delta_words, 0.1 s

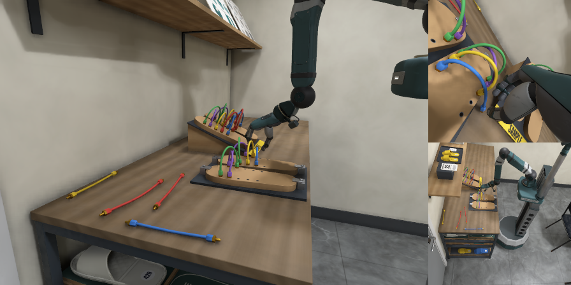R 163 241 903, -4 96 29, -94 -13 32, 24, tips 15 27 124, 24 66 125, 6 66 126. Base. Camera 307, 0 25 97, 100 -1 0

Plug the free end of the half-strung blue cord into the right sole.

R down 7 away 4 tipaway 0 open 1t500500500i500500500m500500500 B500500500
